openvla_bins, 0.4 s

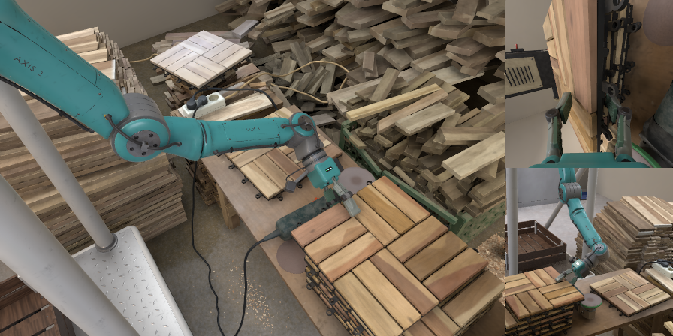R 226 107 894, 49 86 -14, -21 27 94, 58. Camera 882, -7 -67 -74

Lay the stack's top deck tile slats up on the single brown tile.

130 129 125 100 142 118 142
